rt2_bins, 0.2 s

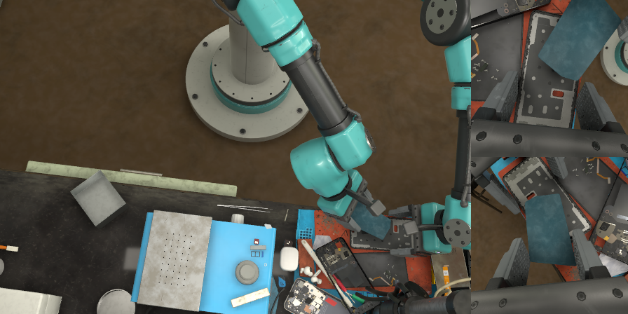R 739 200 819, 33 56 -76, 86 -51 -1, 56. L 778 293 789, -3 -60 -80, -100 6 -1, 74. Camera 969 -54 1838, -33 -1 -94, 0 100 0

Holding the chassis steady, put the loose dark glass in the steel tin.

0 127 116 147 124 131 126 114 128 128 128 128 128 128 62
